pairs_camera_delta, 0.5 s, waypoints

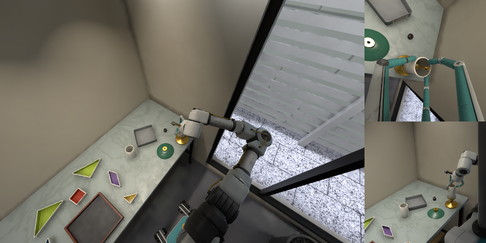R -6 25 960, -19 -5 98, 71 -70 11, 45, tips 0 -34 199, 13 8 195, -30 22 199. Base. Camera 975, 0 -58 -81

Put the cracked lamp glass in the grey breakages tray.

position x=+0 y=-23 z=-31 rotation rx=+0.0 ry=+0.1 rz=-0.1 grip=-16 thumb thumb_x=+0 thumb_y=+15 thumb_z=-3 index index_x=-1 index_y=+0 index_z=+0 middle middle_x=+15 middle_y=-19 middle_z=-5 | base forward=+0 left=+0 turn_left=+0.0
